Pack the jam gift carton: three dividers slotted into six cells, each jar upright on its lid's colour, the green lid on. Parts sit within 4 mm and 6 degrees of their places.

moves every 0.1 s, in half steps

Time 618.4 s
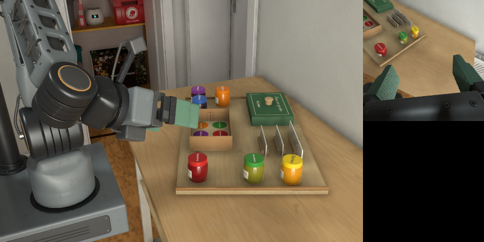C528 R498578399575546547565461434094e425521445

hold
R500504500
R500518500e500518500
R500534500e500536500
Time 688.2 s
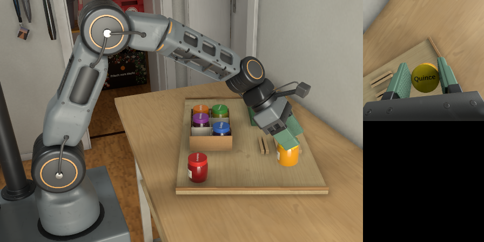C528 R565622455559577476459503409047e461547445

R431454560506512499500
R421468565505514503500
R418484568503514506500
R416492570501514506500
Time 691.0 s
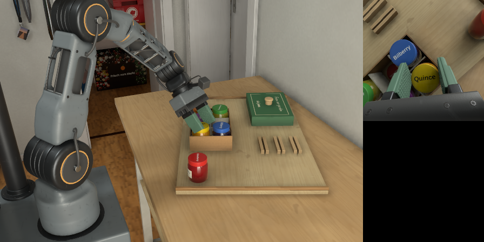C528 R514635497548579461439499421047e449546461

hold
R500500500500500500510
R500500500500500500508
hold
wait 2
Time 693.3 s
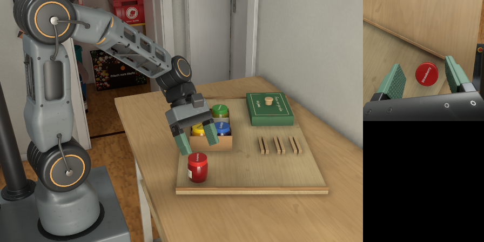C528 R510628455530581450415499447070e437540440

hold
hold
hold
hold
R500510500
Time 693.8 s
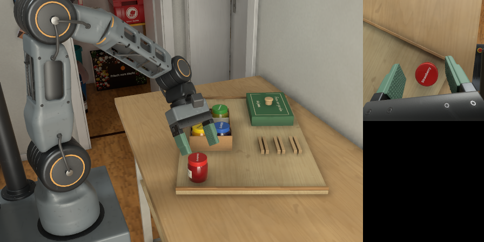C528 R510628455530581449415498447070e437540440

R500522500
R500530500
R500532500500500500490
R500526500
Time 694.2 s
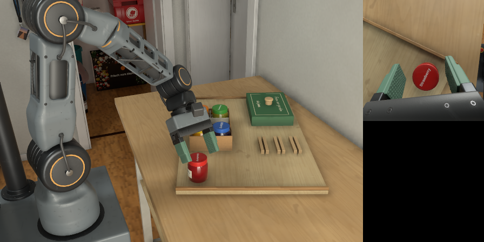C528 R510635455530581449415498447070e440541443

R500518500
R500510500
hold
hold
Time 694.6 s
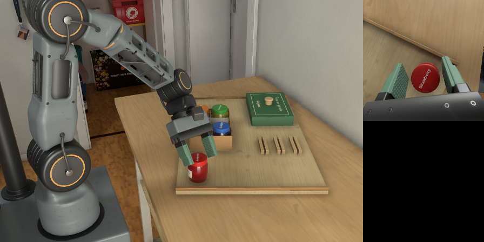C528 R510637455530580449415498447060e442541444

R500498500502500500460
R500498500500500500460
R500500500500500500460
R500500500500500500490
R500500500500500500490
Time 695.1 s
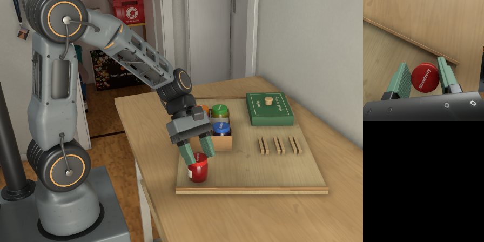C528 R510636455530581449415499447047e441541443

R500500500500500500490
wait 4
R500486500
R501468504
R504446512505498491500
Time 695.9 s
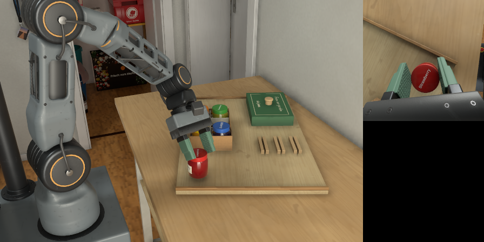C528 R510632456531581450415499447047e440541442

R510434525510496484500
R519430546510492486500
R527436569505490491500
R532452586500488498500
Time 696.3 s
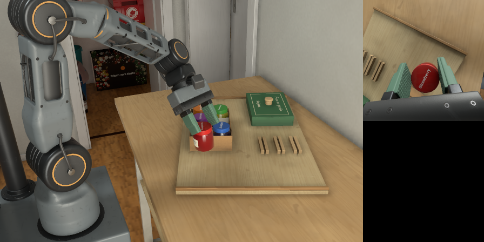C528 R514618467540580456419509442047e435540440

R533468594496488503500
R536484596495490505500
R536492598493492507500
R536498598493492507500
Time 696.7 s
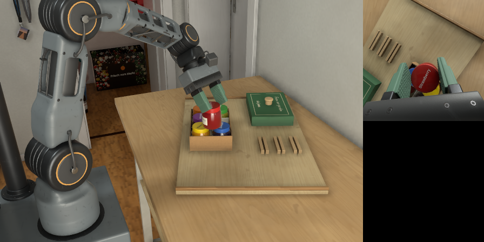C528 R522615488540580455423503437047e445543451

R536500598495492507500
R533500592497494505500
R530502584499496504500
R522508561500496502500
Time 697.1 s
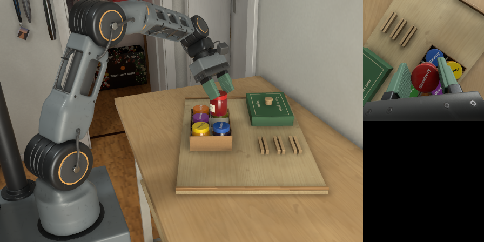C528 R528615507538580454425498434047e456551466

R514512536
R506508515
hold
hold
hold
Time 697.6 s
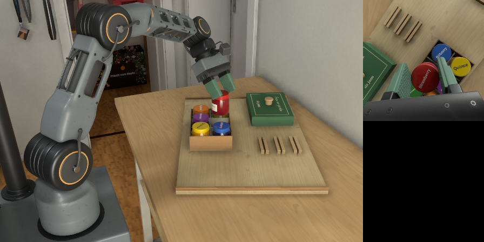C528 R529617510539580455426498433047e458553470

R500514498
R500530498
R500536498
R500532500
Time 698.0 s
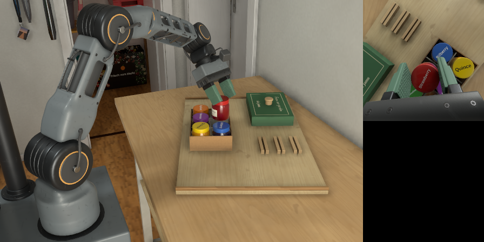C528 R529622510539580455426498433047e459554470

R500532500
R500536500
R500540500
R500540500
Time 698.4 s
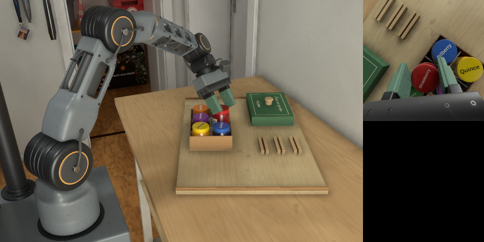C528 R529630510539580455426498433047e460556472

R500534500
R498524500
R498512500
hold
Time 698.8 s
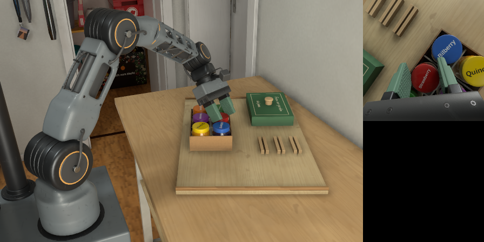C528 R529636510539580455426498433047e461557474

hold
hold
hold
R500500500500500500510
R500500500500500500508
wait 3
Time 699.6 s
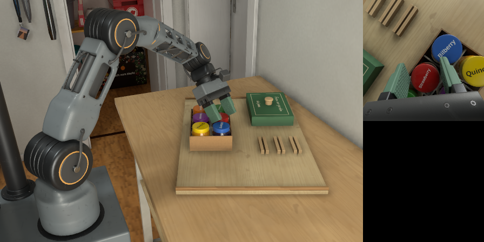C528 R529636510539580455426499433055e461557474

hold
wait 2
R502484498
R504468501500498500495
R514458512504490501500
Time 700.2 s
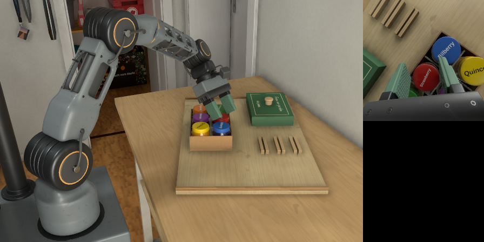C528 R530632510539580455426499433050e461557473

R528460526506482501500
R542476536507472503500
R549492543507464503500
R554500548506462501500
